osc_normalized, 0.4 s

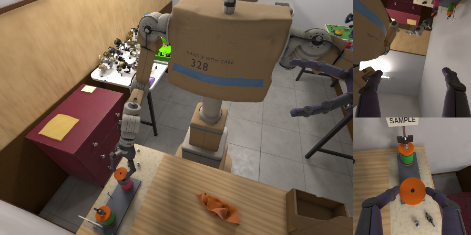R 470 -283 151, 53 -10 -84, -18 -98 0, 50, tips 0 -33 146, 0 34 146. L 303 209 622, 1 -98 -21, 98 6 -21, 126, tips 0 75 146, 0 -74 147. Base. Camera 699 65 886, -62 -23 -75, -33 94 -2

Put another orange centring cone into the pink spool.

[0.001, -0.006, -0.239, 0.000, 0.000, 0.000, 0.43, 0.000, 0.000, 0.000, 0.000, 0.000, 0.000, 0.000, 0.000, 0.000, 0.000, 0.000, 0.000, -1.00, 0.000, 0.000, 0.000, 0.000, 0.000, 0.000, 0.000, 0.000, 0.000]
